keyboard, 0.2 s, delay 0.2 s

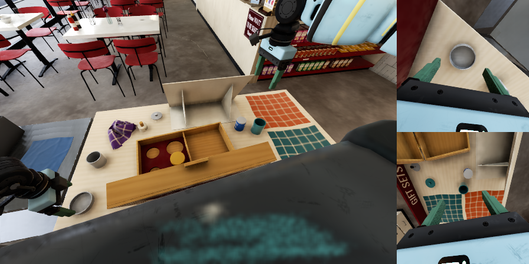R 249 299 494, -1 100 -1, -31 0 95, 86. L -452 538 133, -1 100 1, -54 -1 84, 100. Base. Head -17 52. Camera 621, 0 78 62, 100 0 0

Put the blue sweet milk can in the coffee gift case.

R> a4 f40 w4 x10
